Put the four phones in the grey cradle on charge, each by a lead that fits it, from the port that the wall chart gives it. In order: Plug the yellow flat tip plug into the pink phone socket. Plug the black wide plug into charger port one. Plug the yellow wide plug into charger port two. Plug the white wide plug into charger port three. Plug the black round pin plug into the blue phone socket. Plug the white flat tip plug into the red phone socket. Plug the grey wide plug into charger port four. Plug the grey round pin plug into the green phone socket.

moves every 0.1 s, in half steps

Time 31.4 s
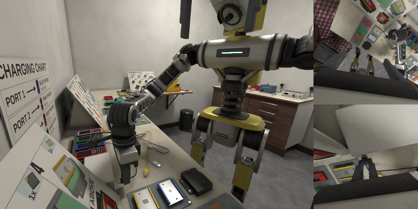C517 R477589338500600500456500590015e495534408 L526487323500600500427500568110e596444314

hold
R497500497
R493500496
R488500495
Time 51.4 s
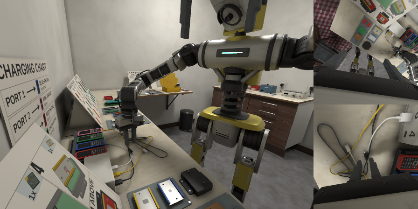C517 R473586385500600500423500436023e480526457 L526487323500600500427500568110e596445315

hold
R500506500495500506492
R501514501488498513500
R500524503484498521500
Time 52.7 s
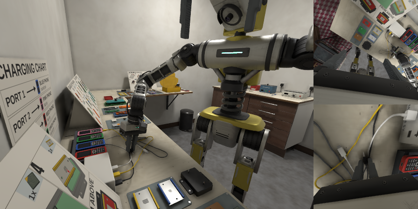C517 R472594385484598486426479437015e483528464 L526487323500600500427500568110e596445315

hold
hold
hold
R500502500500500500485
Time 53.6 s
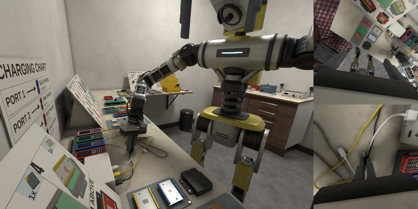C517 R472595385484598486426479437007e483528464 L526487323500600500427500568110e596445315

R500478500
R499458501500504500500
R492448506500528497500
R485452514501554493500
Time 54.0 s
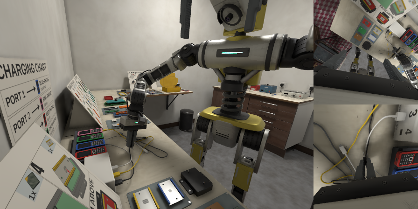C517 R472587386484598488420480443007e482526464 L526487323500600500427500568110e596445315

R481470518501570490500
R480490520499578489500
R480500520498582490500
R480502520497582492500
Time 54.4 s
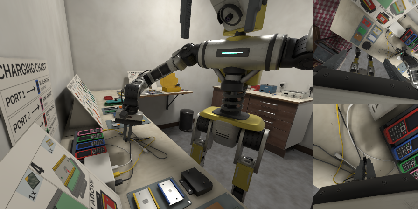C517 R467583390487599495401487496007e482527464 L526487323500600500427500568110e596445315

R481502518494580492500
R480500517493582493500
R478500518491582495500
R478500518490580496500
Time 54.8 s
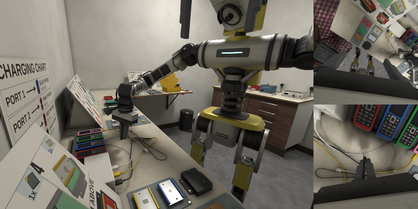C517 R463584394490599497417494555007e484529466 L526487323500600500427500568110e596445315

R477502517490580496500e506500514
R472506513491576498500
R462516498493550499500
R455528484497520500500
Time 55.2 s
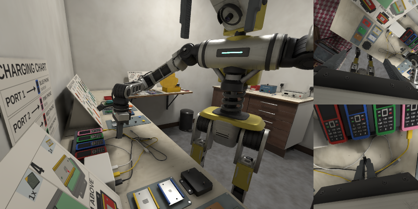C517 R456585396491599495454500589007e485530466 L526487323500600500427500568110e596444314

R465520485
R485506492
R499500499499500501500
hold
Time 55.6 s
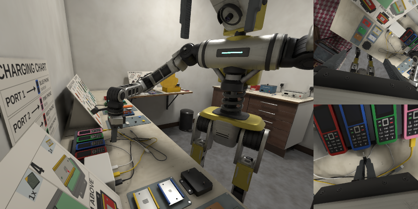C517 R452588394490599495456500590007e485531463 L526487323500600500427500568110e596444314

R500500500
hold
R499500499
R494500497
R491500495
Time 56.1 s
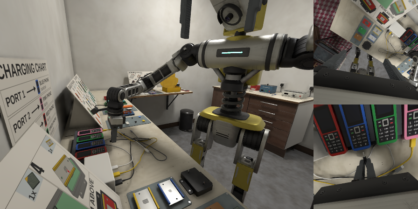C517 R451588393490599495456500590007e485531463 L526487323500600500427500568110e596444314

R488500495
R487500494
hold
hold
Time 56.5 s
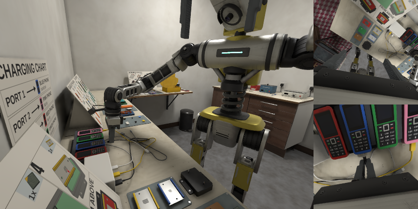C517 R449588392490599495456500590007e484532461 L526487323500600500427500568110e596444314

hold
R493500496
R487500494
R483500492
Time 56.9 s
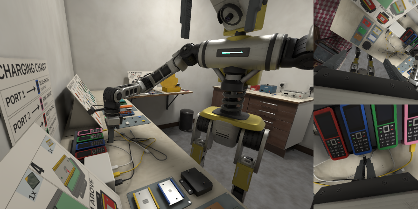C517 R448588392490599495456500590007e484532460 L526487323500600500427500568110e596444314

R483500492
R480500490
R477500490
R483500492
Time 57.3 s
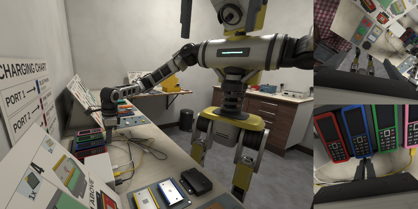C517 R447588391492600496456500590008e483532457 L526487323500600500427500568110e596444314

R484500494
R491498498
R499498501
R500498500
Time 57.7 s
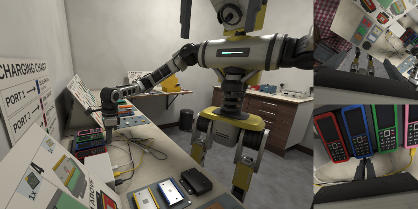C517 R447588391491600496456500590007e484532458 L525487323500600500427500568110e596444314

R500498500
hold
hold
R500500500500500500515
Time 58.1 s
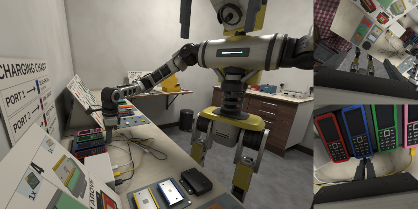C517 R447588391490599495456500590010e484532459 L525487323500600500427500568110e596444314

hold
hold
hold
R500498500
R501480501
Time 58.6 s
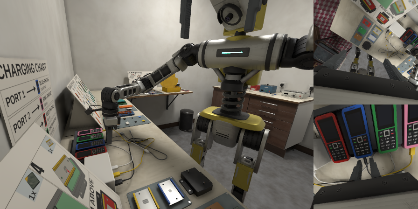C517 R447587391490599495456500590022e484532459 L526487323500600500427500568110e596444314

R507462501500494500500
R524458497501470499500
R542464495504446496500
R551474494505430494500
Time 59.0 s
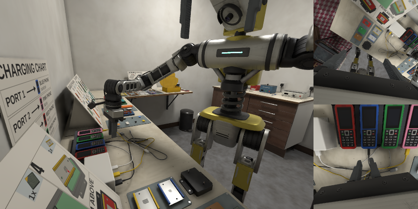C517 R453579390494600495433500574022e482529461 L526487323500600500427500568110e596444314

R553484491507422493500
R552490493507420495500
R552494493505420497500
R551498494505420497500
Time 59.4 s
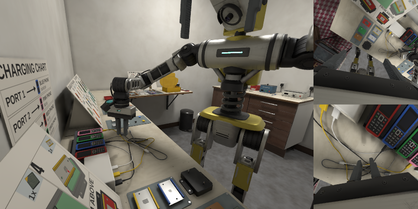C517 R465577389499600497403500523022e481527461 L526487323500600500427500568110e596444314

R548502492505422497500
R545506492504422498500
R542510495503420500500
R539512495501420501500
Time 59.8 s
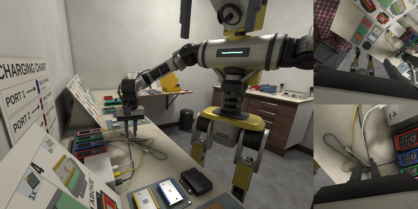C517 R474579388500600500407500464022e480526460 L526487323500600500427500568110e596444314

R538516494500420500500
R539518492499420499500
R541520493500424500500
R548524494500448500500
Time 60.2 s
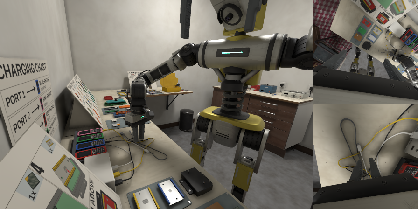C517 R483583386500600500441500419022e480526459 L526487323500600500427500568110e596444314

R552526493500476500500
R535520497500492500500
R514508496
hold
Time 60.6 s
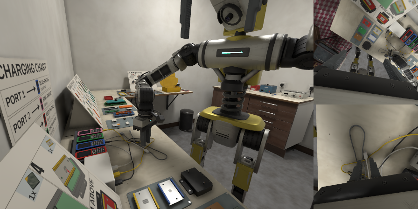C517 R490586386500600500447500415022e482529458 L526487323500600500427500568110e596444314

hold
hold
R500514500506506508497
R501530499511512515500
R501540499509510514500
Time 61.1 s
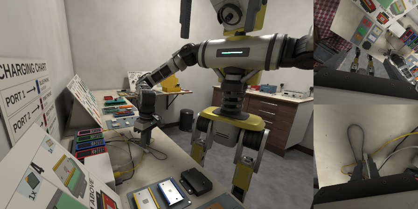C517 R490589385494600504443500418019e483531455 L526487323500600500427500568110e596444314

R500538500505506507500
R501524501
hold
hold
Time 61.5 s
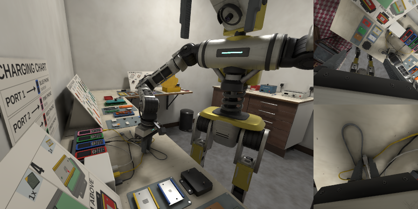C517 R490595386492599506441500419019e484534453 L526487323500600500427500568110e596444314

hold
hold
R499500499500500500480
hold
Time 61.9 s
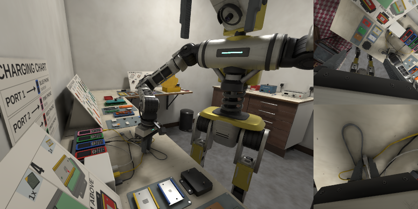C517 R490594385492599506441500419018e484534453 L526487323500600500427500568110e596444314

hold
hold
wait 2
R500480500
R497460500500504500500
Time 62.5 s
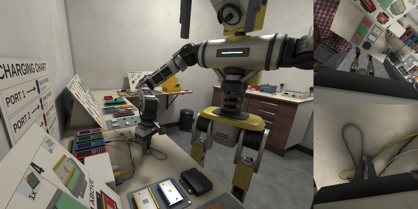C517 R490593385492599506441500419011e484533453 L526487323500600500427500568110e596444314

R490450499499526499500
R480454498498552496500
R471472496496568496500
R469490496494576497500
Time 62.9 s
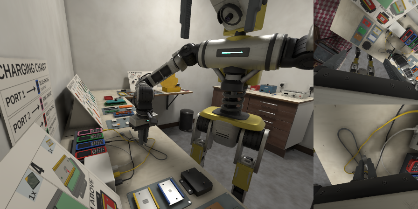C517 R486584385496600506418500443011e483532453 L526487323500600500427500568110e596444314

R469500496494580497500
R466502496494580497500
R464500495493578499500
R466500493492578500500
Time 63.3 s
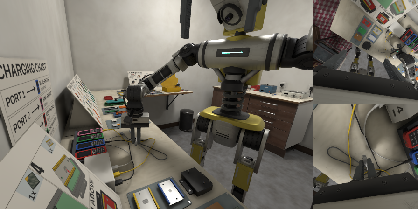C517 R478584384500600502400500500011e484534454 L526487323500600500427500568110e596444314

R466500493492580503500
R464500495493580505500e504506501
R464500495493580505500
R463500496493580505500
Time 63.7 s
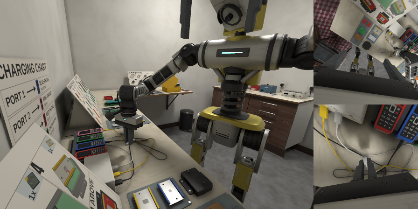C517 R471584382498600497418500557011e486536454 L526487323500600500427500568110e596445314

R461502495496578504500
R458508492496572504500
R454516486496546504500
R452524481500518503500
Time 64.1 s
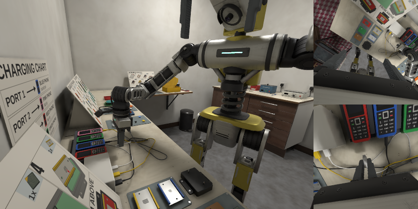C517 R461586380493600496455500589011e487538451 L526487323500600500427500568110e596444315

R468518485
R487506494
hold
hold
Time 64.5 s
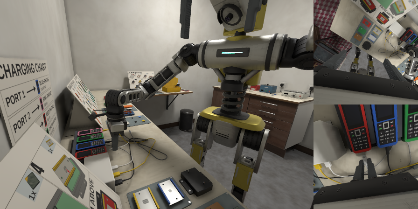C517 R457588379493600497456500590011e487538447 L526487323500600500427500568110e596444315

hold
hold
R494500497
R490502494
R488502492
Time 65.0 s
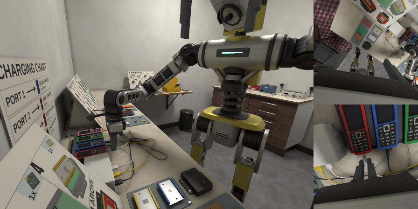C517 R456588378493600497456500590011e487538446 L526487323500600500427500568110e596444315

R487500494
R486498495
R483500492
R478500491
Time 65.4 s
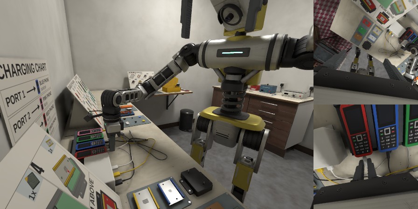C517 R455588377495600498456499590011e486537444 L526487323500600500427500568110e596444315

R474500487
hold
R483498492
R493498499
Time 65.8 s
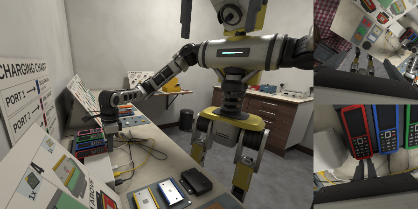C517 R453588376495600498456499590011e486537443 L526487323500600500427500568110e596444315

R500498500
R501498501
hold
hold
hold
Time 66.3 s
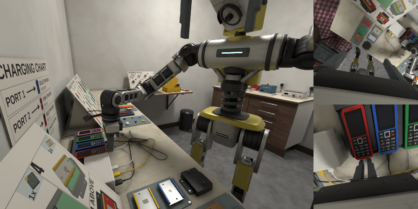C517 R453588376493600497456500590011e486537444 L526487323500600500427500568110e596444314

R500500500500500500515
hold
hold
hold
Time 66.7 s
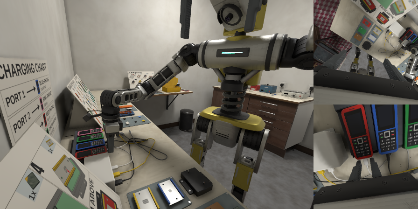C517 R453588376493600497456500590026e486537444 L526487323500600500427500568110e596444315

R501496501
R503478503
R503460508499506499500
R501454541500534497500
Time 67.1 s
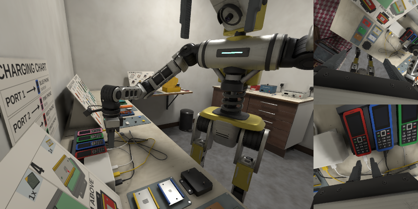C517 R454582378493600496461501592026e485536445 L526487323500600500427500568110e596444315

R503460578503562494500
R503474596501576490500
R503486599501582490500
R502500593501584493500
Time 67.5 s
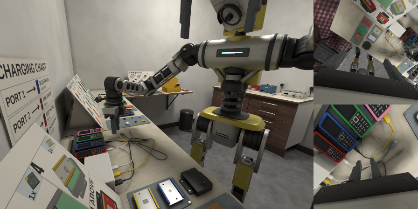C517 R454577399498600500518500598026e488536459 L526487323500600500427500568110e596444314

R502512588500586497500e528502568
R502522582500586497500
R502528579500580500500
R501534574500554500500
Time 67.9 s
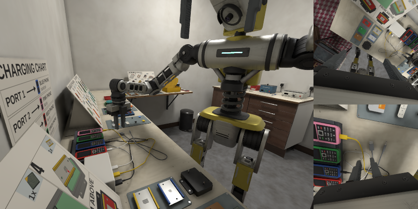C517 R454582417500600500571500571026e495538473 L526487323500600500427500568110e596444314

R501532565500528500500
R501522541
hold
R499502501
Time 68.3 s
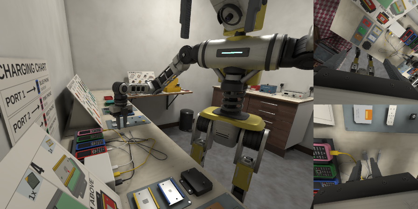C517 R454586424500600499576501565026e500538480 L526487323500600500427500568110e596444314

hold
R500500500
hold
R501502499
R501518499500496500500
R503534497500494500500
